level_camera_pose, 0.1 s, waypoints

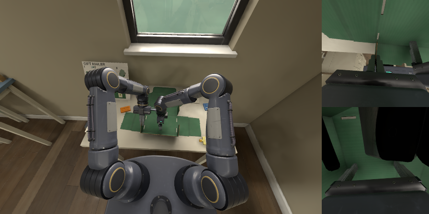R 1 735 397, 0 100 0, 7 0 100, 109. L -128 673 348, -6 73 -68, 100 0 -9, 3. Base. Head 3 54. Camera 750, 0 81 59, 100 0 0
R500684349500600500507500600109 L468668337494573432600500491003 B500500500 E500500

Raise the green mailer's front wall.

R501686349500600500507500600110 L469672342495576436600500493000
